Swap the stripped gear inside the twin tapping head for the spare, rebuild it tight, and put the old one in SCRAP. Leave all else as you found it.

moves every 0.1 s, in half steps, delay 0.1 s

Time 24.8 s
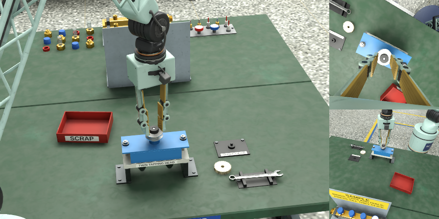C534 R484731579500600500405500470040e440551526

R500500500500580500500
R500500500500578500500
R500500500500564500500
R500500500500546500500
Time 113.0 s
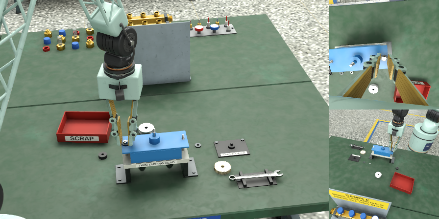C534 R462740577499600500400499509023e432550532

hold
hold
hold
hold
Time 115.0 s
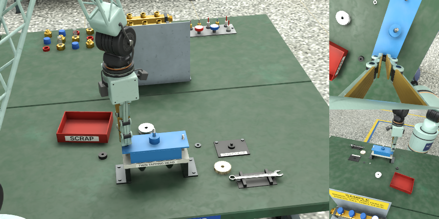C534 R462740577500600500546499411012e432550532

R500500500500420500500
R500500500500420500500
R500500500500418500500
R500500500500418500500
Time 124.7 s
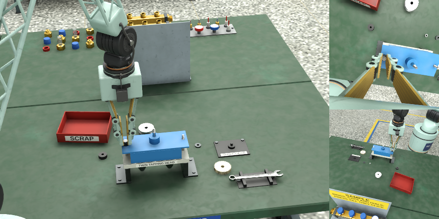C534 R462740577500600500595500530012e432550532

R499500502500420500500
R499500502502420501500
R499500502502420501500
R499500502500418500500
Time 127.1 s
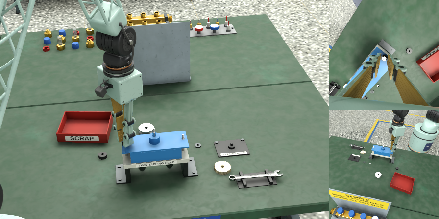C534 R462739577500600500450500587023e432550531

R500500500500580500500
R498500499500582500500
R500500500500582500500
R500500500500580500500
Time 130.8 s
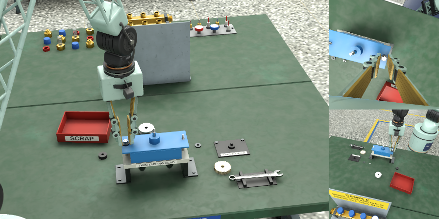C534 R461739577499600500403499475023e432550531

hold
hold
hold
hold
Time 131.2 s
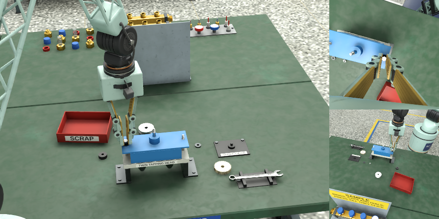C534 R462739577499600500403499475012e432550531

R500500500500494500500
R500500500500464500500
R500500500500434500500
R500500500500422500500
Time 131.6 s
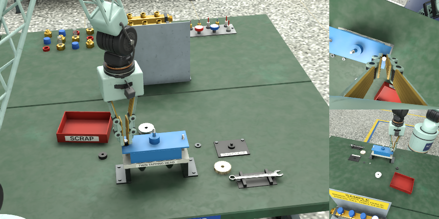C534 R462739577499600499410499457012e432550532

R500500500500420500500
R500500500500418500500
R500500500500418500500
R500500500500420500500
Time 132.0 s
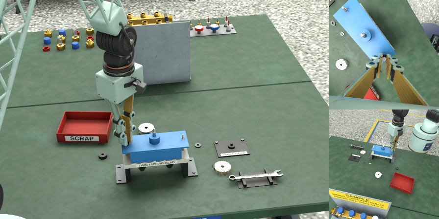C534 R462739577500600499451499413012e432550532

R500500500500420500500
R500500500500420500500
R500500500500418500500
R500500500500418500500
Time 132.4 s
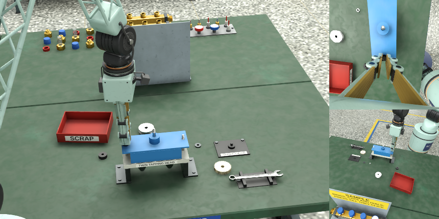C534 R461739577500600499511499401012e432550532

R500500500500420500500
R500500500500420500500
R500500500500418500500
R500498500500418500500
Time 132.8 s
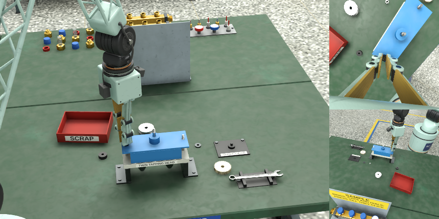C534 R461739577501600500566499425012e431550531

R500498500500418500500
R500498500500420500500
R500498500500420500500
R500498500500420500500
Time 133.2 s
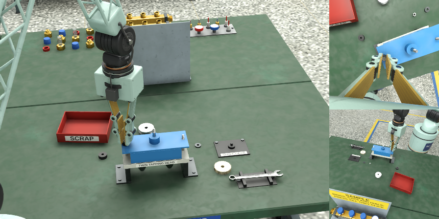C534 R461739577501600500598499478012e431550531

R500498500500420500500
R500498500500418500500
R500496500500418500500
R500496500500420500500
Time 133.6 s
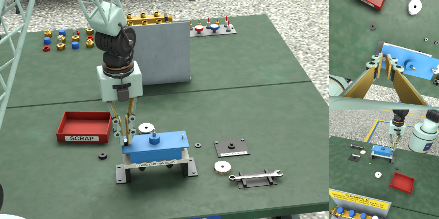C534 R461739577500600501592499539012e432550531

R500496500500420500500
R500496500498420499500
R500496500500418500500
R500494500500418500500
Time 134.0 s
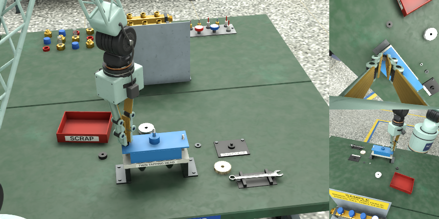C534 R462739577500600500553500585012e432550531

R500494500500420500500
R499496502500428500500
R500500500500444500500
R500500500500466500500
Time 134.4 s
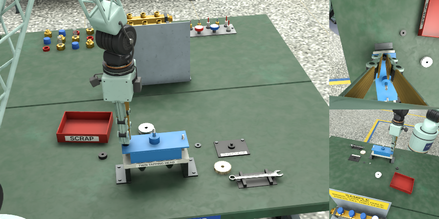C534 R461738577500600500498500600012e431549531

R500500500500486500500
hold
hold
hold
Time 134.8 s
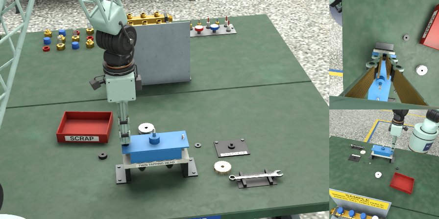C534 R461738577500600500488500599012e432549531

R500486500
R499474502
R499472519
R500482540
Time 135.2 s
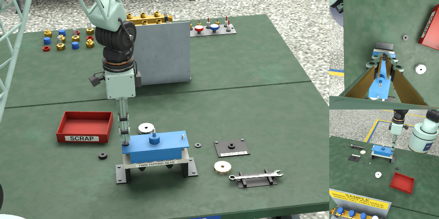C534 R461734578500600501488499599012e429548528

R497496563
R498510578
R498534578
R497554570
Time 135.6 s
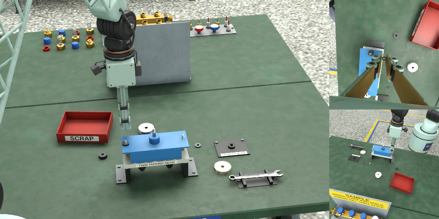C534 R461736593499600498488502599012e429553539

R496574554
R498584538
R501590526
R498590516
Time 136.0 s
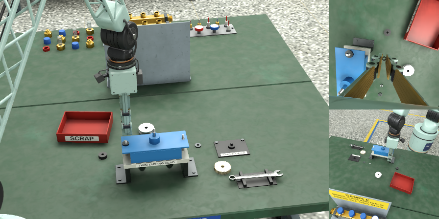C534 R461754603499600499488501599012e435566554

R499586508
R499578502
R501560498
R499538497
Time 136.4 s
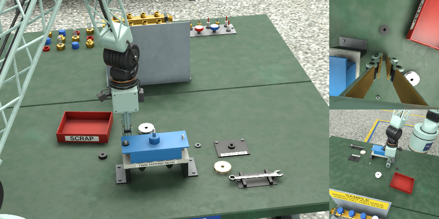C534 R461770604499600500488500599012e440577564

R499516497
hold
hold
hold
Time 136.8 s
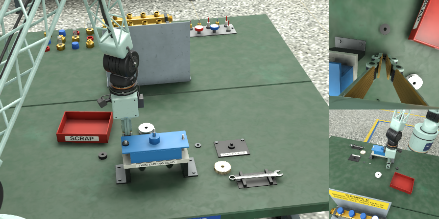C534 R460772604500600500488500599012e440578565

R500502500500500500511
hold
hold
R500502500
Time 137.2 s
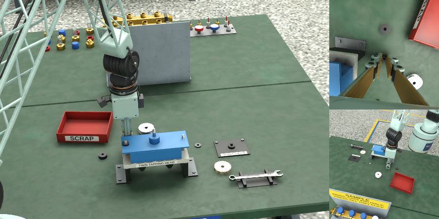C534 R460772604500600500488500599022e440578565

hold
hold
R500494500
R500476500
R501450498500500500511
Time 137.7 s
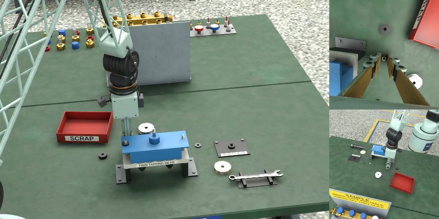C534 R460771604500600500488500599023e439577564

R501422498
R500404496
R501398492
R501398485
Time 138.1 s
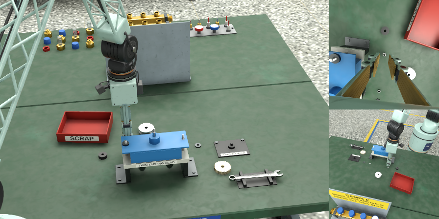C534 R460754603500600501488499599034e433563551

R502400477
R501406464
R502416449
R503440430
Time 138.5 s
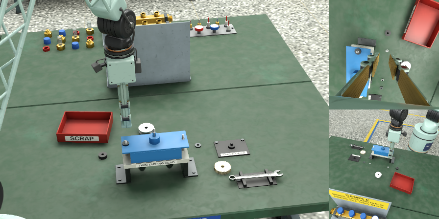C534 R461733597500600501488499599034e427550534

R504474416
R503514418
R502546432
R501562458
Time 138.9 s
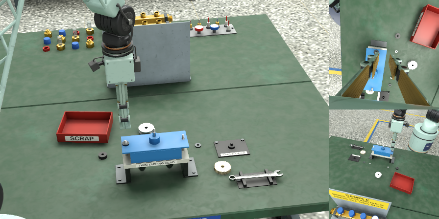C534 R461729581500600502488498599034e428546526

R500562483
R501546496
R500522500
hold
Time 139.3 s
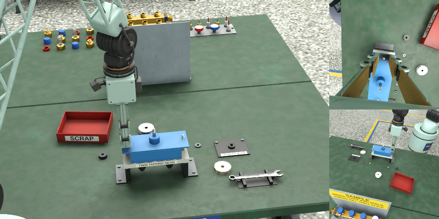C534 R462741577499600500488500599034e433551532

hold
hold
R501500498500500500466
R500500500
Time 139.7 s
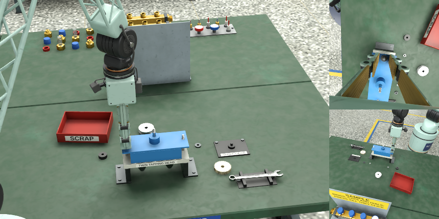C534 R462741577500600500488500599034e433551532

hold
hold
hold
hold
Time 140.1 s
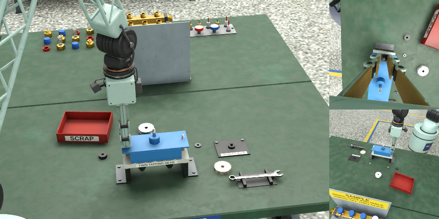C534 R462741577500600500488500599021e433551532

hold
hold
R500486500
R500462500
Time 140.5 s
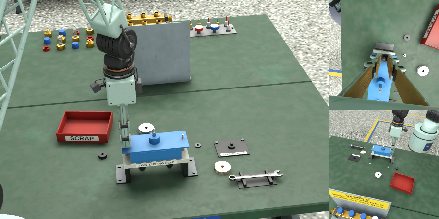C534 R462740577500600500488500599020e432550532

R489454500
R472466506
R449496515
R426528519
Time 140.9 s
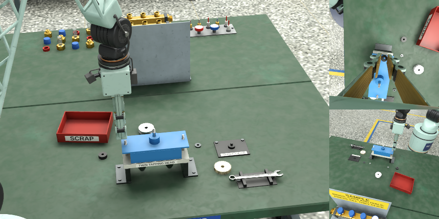C534 R456733578500600500488500599020e425546528

R418556520
R423572518
R437584514
R450596513
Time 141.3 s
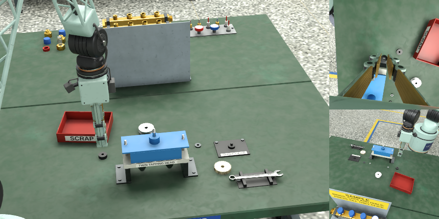C534 R439748582501600499488501599020e421554543

R467598509
R481596504
R491580501
R498554499
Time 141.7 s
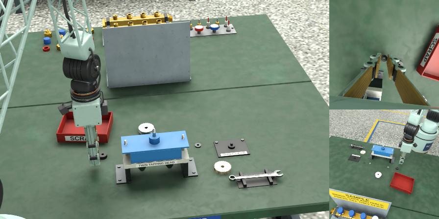C534 R434769583500600500488500599020e425568561

R501526498
hold
R500502500
hold
